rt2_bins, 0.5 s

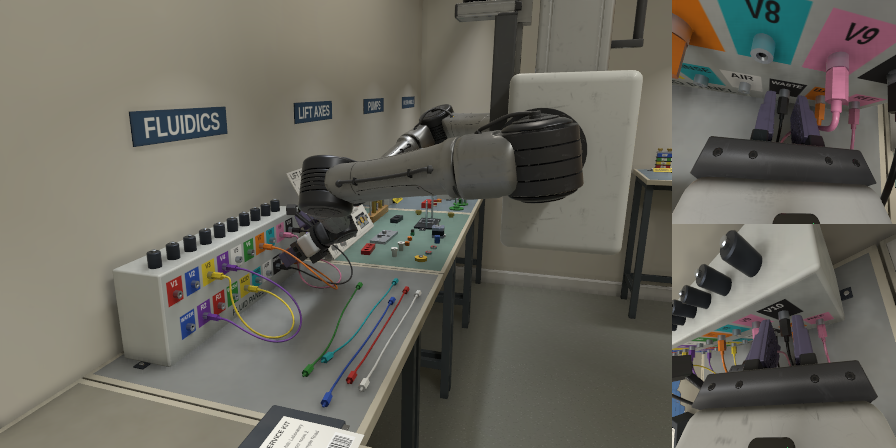R 621 -235 158, 82 24 -52, -1 -91 -42, 22. L 623 -142 84, 82 1 -57, 1 -100 0, 22. Base. Camera 52 976 494, 35 -90 -25, -93 -36 -2

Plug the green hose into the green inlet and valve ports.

0 63 101 132 111 134 68 195 88 184 196 128 129 189 195 128 128 128
